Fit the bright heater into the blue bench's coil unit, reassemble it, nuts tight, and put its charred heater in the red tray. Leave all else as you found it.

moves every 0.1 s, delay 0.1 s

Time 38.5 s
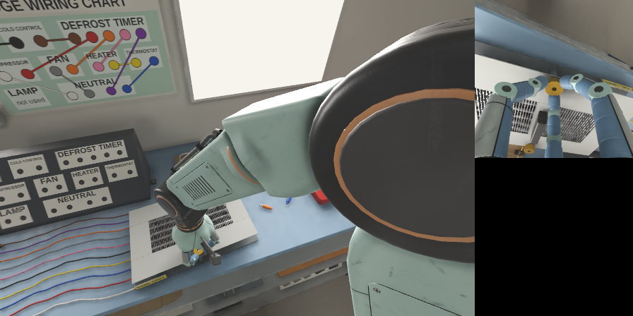C544 R477640309500600500407500462020t500482647i516509647m485509647e528517272

R500500500500441500500
R500500500501441500500
R500499500501441500500
R500500500501441499500
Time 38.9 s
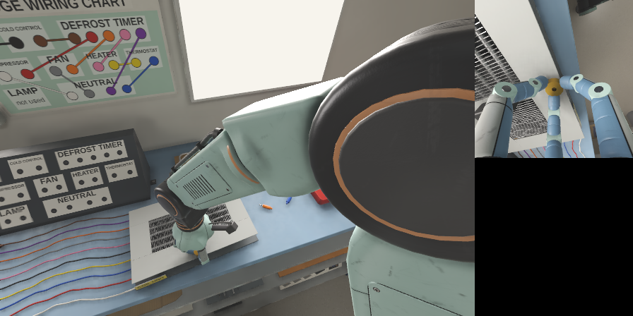C544 R477640309500600500470500405020t500482647i515509647m484509647e528517272

R500500500501440500500
R500499500500441500500
R500499500500444500500i487493493m513492493
R500500500501465500500
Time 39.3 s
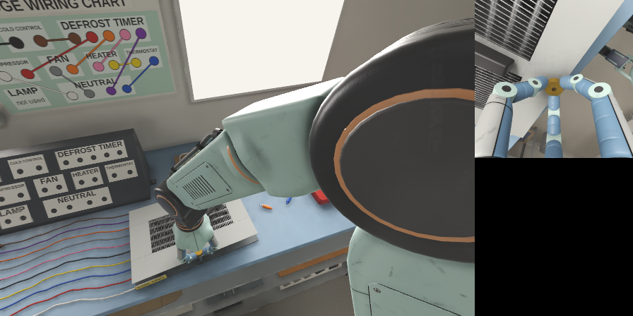C544 R477640309500600500554500416020t500482647i515509647m484509647e528517272

hold
R500499500500498500500t500509496i490494494m511493494
Rt500507497i492495495m510494495
hold
